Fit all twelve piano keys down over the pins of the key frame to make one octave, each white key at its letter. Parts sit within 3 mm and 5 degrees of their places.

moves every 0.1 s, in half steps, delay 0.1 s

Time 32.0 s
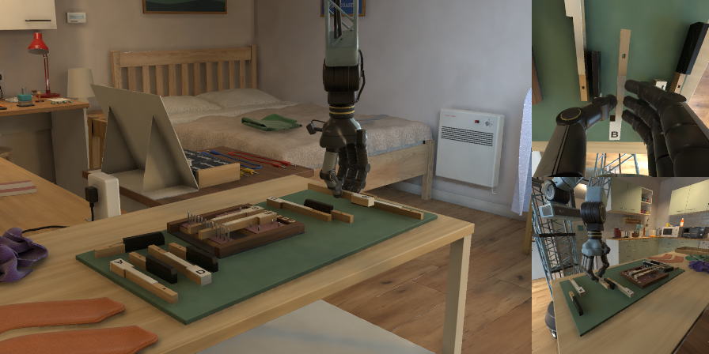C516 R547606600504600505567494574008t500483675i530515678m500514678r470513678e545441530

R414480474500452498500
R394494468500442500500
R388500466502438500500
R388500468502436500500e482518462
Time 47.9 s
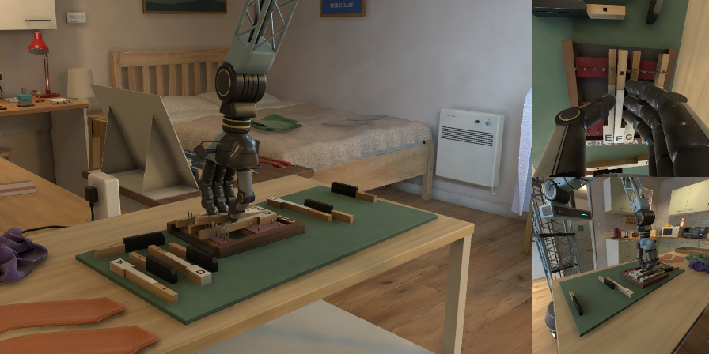C516 R481609560489599503436491576012t500481676i530516678m500516678r470515678e538446513

Ri500502500m500503500r500504500
Rt500499500i500502500
Rt500499500
hold
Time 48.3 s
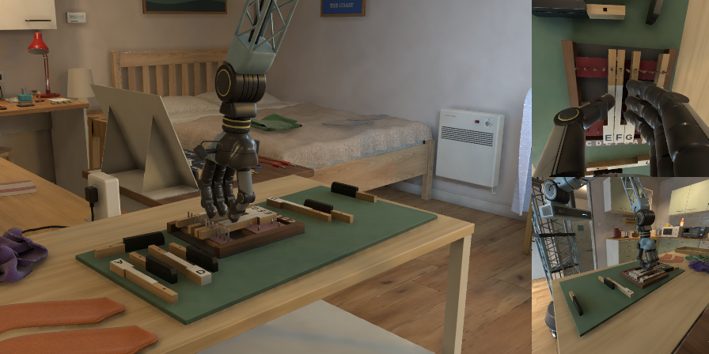C516 R481609560489599503436491576018t500479676i530519678m500519678r470519678e538446513

hold
R500494500m500499500r500499500
R500488498
R500484496500502500500
R496482490500508500500
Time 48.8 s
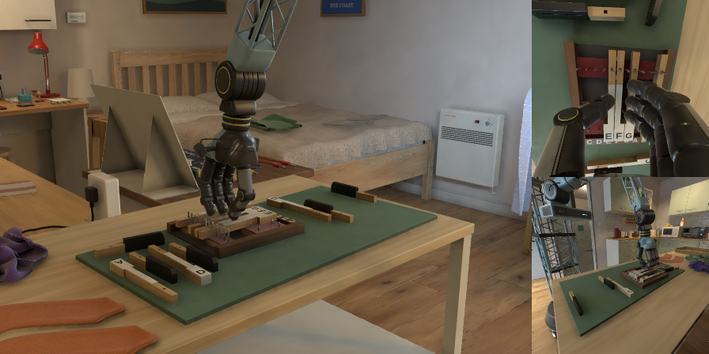C516 R481607559489599503436491576017t500478676i530519678m500519678r470519678e539444512

R482482468500528498500
R468486442500546496500
R458494424502556496500e478534374
R458498424502560496500e482544372
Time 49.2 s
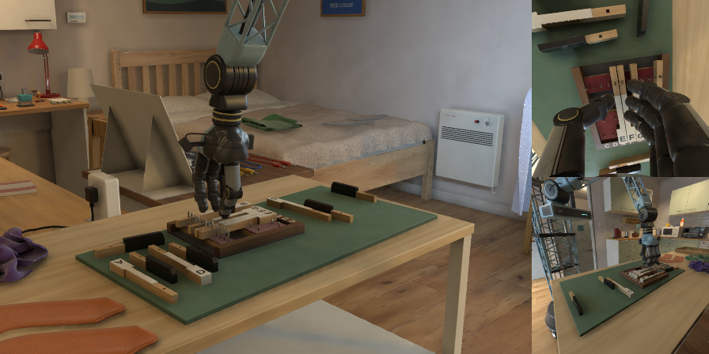C516 R476604551491599505456492590017t500478676i530519678m500519678r470519678e537445501

R458500426500562496500e488548384
R460502426500562496500e492552398
R458502424500562496500e496558404
R458502422498562498500e500562410
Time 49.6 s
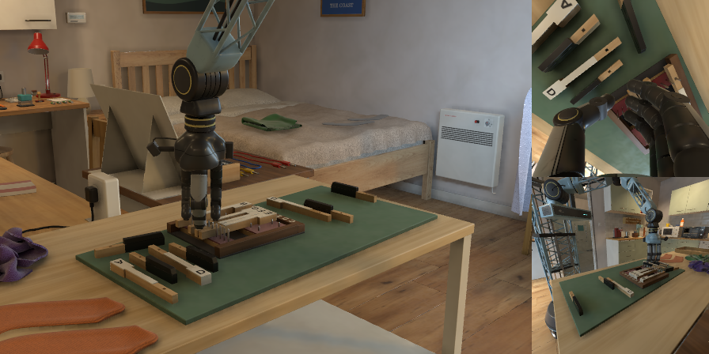C516 R466605533498600508508493599017t500478676i530519678m500519678r470519678e533458471

R458506424498562498500t500501500e502560428
R458514426498562498500e502570438
R458518428498562498500e504584438
R462522430498556498500e504568460
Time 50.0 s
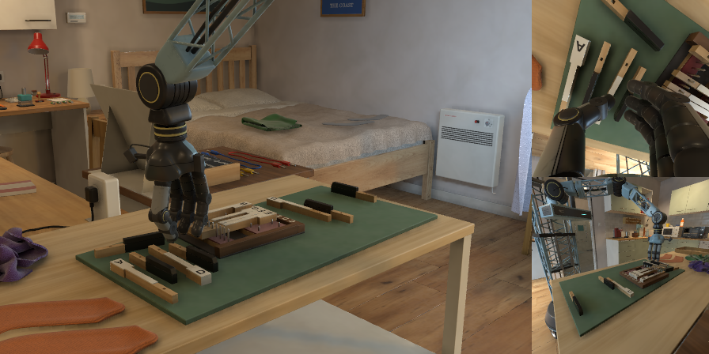C516 R457607516503600506552493585016t500479676i530519678m500519678r470519678e534474456

R468522440498548500500
R480514466498532500500
R490506484498516500500
R496502494
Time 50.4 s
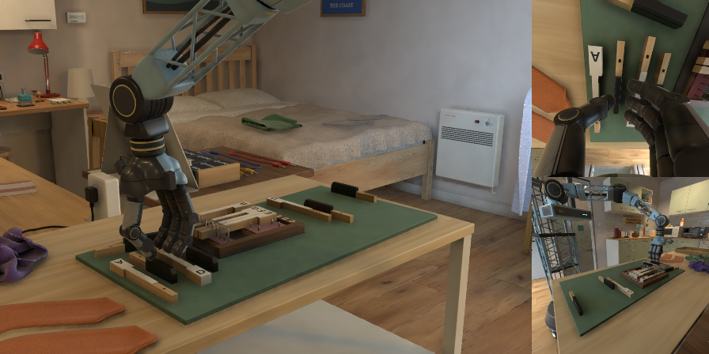C516 R452610507505600504572493569016t500479676i530519678m500518678r470519678e534481454

hold
hold
hold
hold
hold
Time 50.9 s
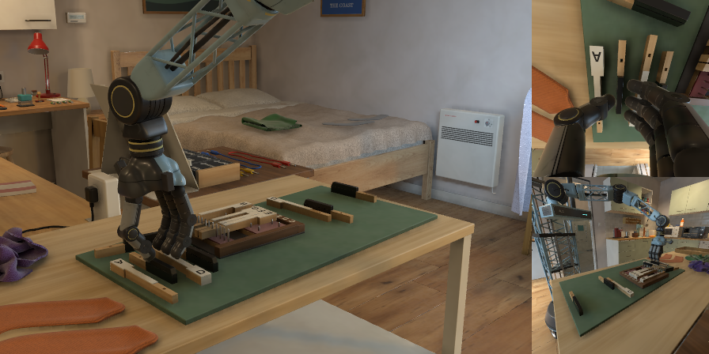C516 R452610507505600504572494569016t500479676i530519678m500518678r470519678e534481454

hold
R500502502
R498508502
R498518502
R500526500
R500522500
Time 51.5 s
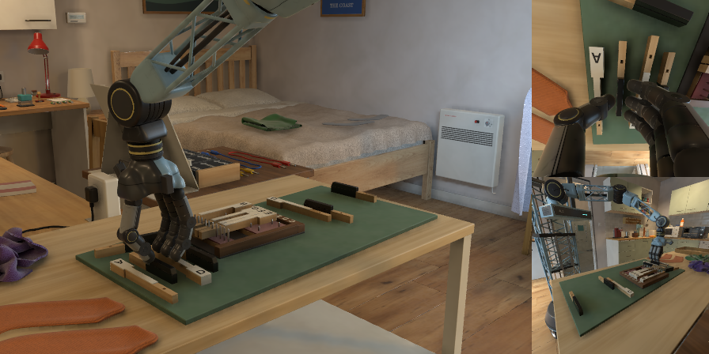C516 R451612507505600504572494569016t500479676i530519678m500518678r470519678e534482455

R500516500
hold
hold
Rt500501500i500499500m500498500r500498500
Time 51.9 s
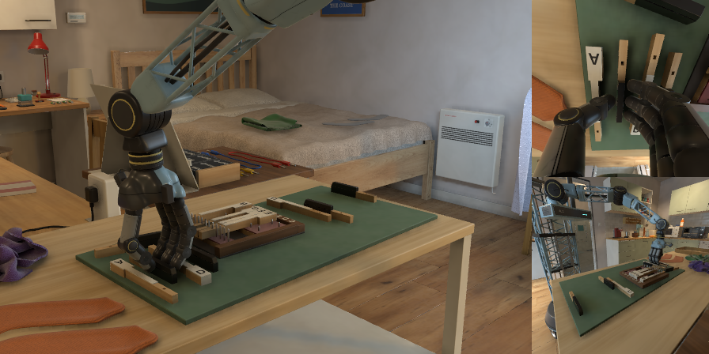C516 R451616507505600504572494569016t500479676i530519678m500518678r470519678e533485456

Rt500505500i500496500m500495500r500495500
Rr500495500
Rt500505500i500495500m500495500r500494500
Rt500499500i500495500m500499500r500494500
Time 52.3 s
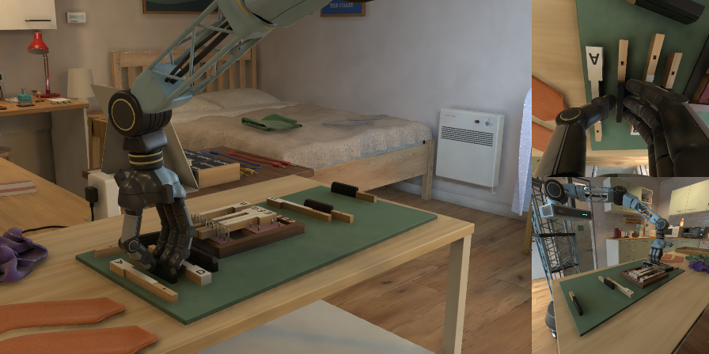C516 R451616507505600504572494569010t500482676i530516678m500515678r470515678e533485456

Rt500499500i500499500r500499500
Rt500505498m500498499r500499499
Rt500510496i500499498m500496498r500498498
Rt500512496i500496498m500495498r500496498
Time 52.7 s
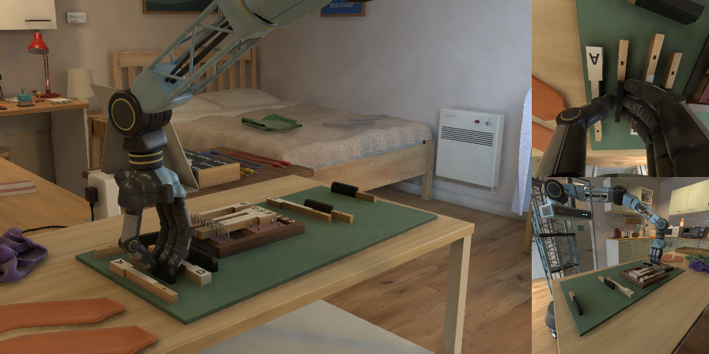C516 R451616507505600504572494569008t500483676i530515678m500514678r470513679e533485456

Rt500510496r500495498
Rt500509497m500494498
hold
hold
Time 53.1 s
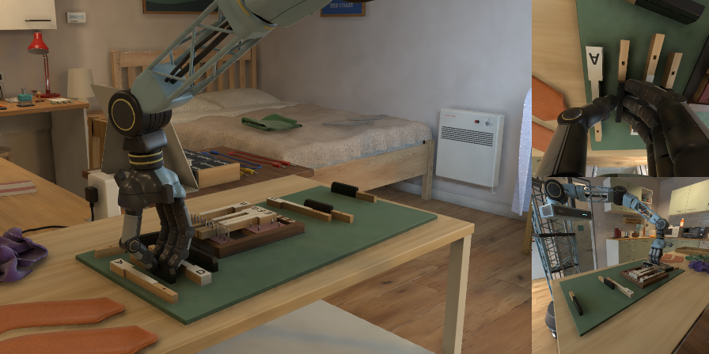C516 R451616507505600504572494569007t500484675i530515678m500514678r470513678e533485456

R500484500
R500466502
R502448504
R506442510500494500500e506460488
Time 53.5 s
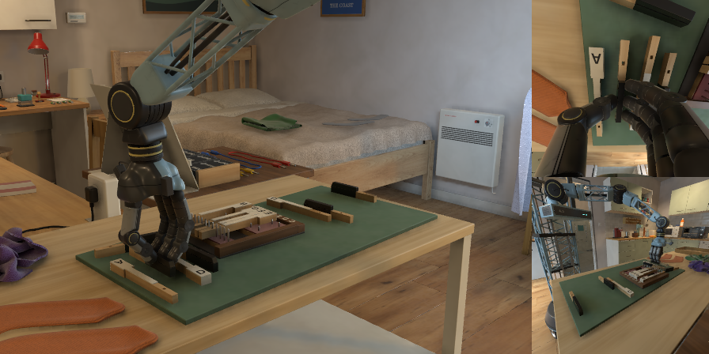C516 R451611507504600504572494569007t500484676i530515678m500514678r470513678e534482455

R516446528500478500500
R528460550502462500500
R540478576502446500500e496424554
R548492590500434498500e492406602
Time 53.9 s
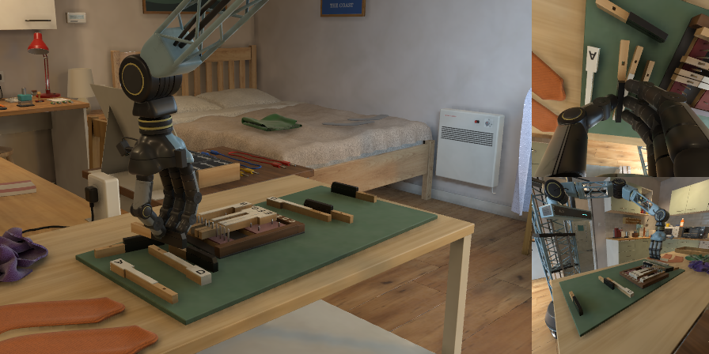C516 R455601515503600506556494583007t500484676i530515678m500514678r470513678e535472455

R548496594500430498500e496414610
R546498590500432500500e500438594
R546498584502432500500e504452584
R546498588502432500500e508456586
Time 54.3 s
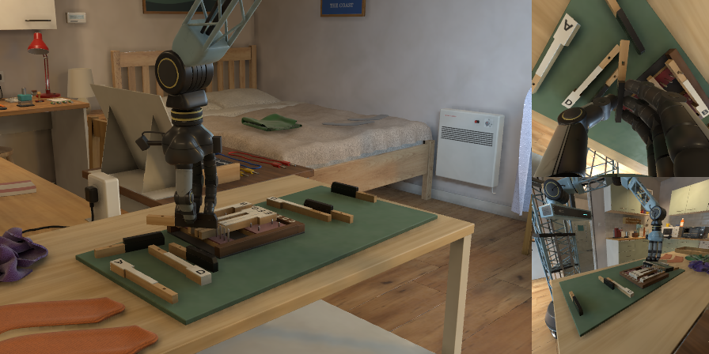C516 R466601535500600507507493599007t500484676i530515678m500514678r470513678e534454476

R548500592500432500500
R548504594500432500500
R546508586500436500500
R538508570500448500500
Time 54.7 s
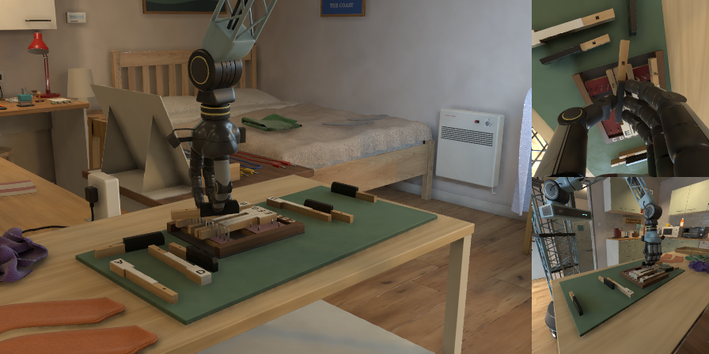C516 R478602557496600507452492587007t500484676i530515678m500514678r470513678e537444503

R526506550500462500500
R514504528500478500500
R506502512500492500500
hold
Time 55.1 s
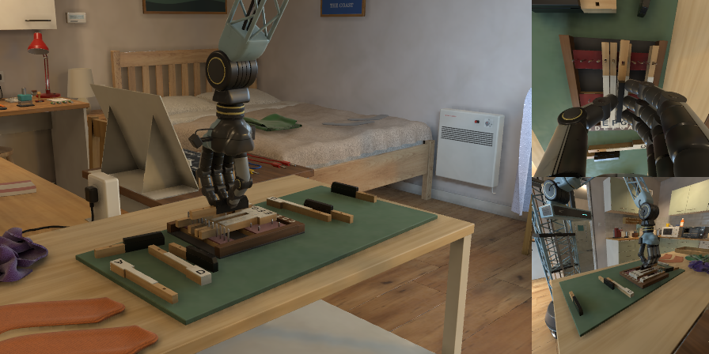C516 R481603564495600506436492577007t500484676i530515678m500514678r470513678e539443512

hold
hold
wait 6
R502500500500498500500
R502502500502494500500
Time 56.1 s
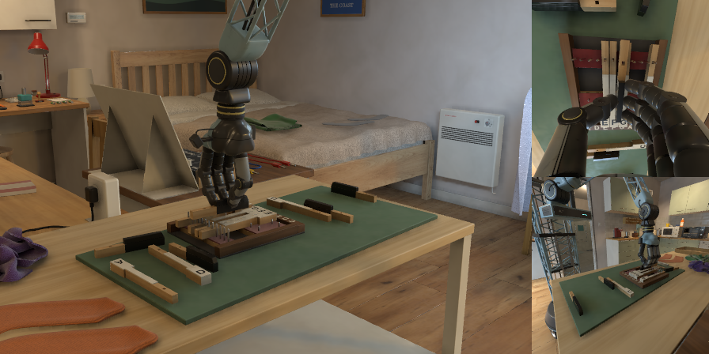C516 R481603564495600506436492577007t500484676i530515678m500514678r470513678e539443513

R500502500502492498500
R500504500
R500506502
R500510502
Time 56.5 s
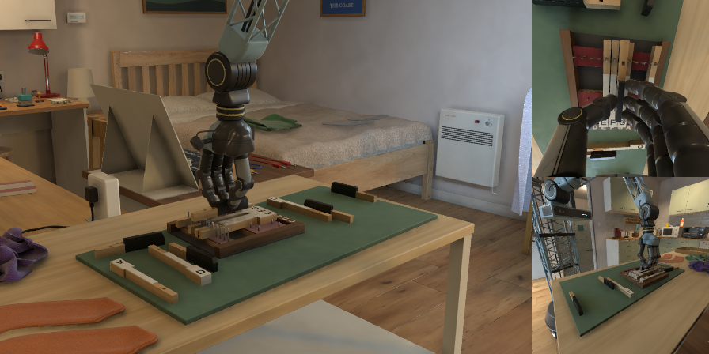C516 R481604564496600507433492574007t500484676i530515678m500514678r470513678e539444512

R500510500
R500510498
R500508500
R500510500
